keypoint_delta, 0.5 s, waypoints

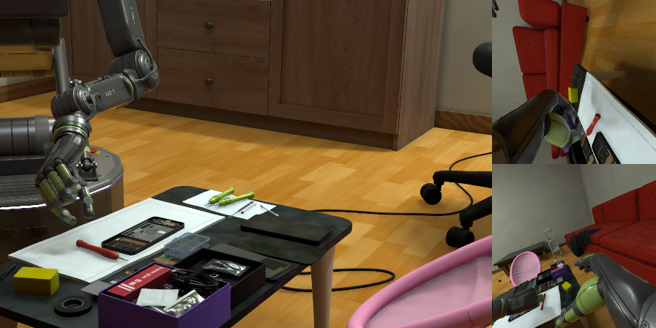R -563 277 1194, 85 50 16, 31 -22 -93, 96, tips 15 -12 123, 21 106 124, 4 106 125, -13 107 122, -28 104 102. L -275 461 1239, 56 71 -43, 62 -1 78, 10, tips 15 -29 124, 15 -65 125, 6 -44 75, -9 -40 66, -21 -39 60. Camera 796, 1 28 96, 100 -2 0

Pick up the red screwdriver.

R500500500501500500501499500 L507515495501501504496501497t500500500i500500500m500500500r500501500l499500500
